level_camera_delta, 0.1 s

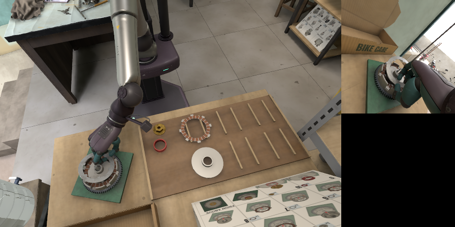R -250 625 227, -20 95 -23, -62 -30 -72, 3, tips 17 33 107, 18 58 108, 7 44 66, -10 41 59, -22 41 54. Camera 689, -5 84 54, 100 6 0

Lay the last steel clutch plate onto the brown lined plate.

R499504499500503500497t500501500i501497498m500500501r500500500l501499501
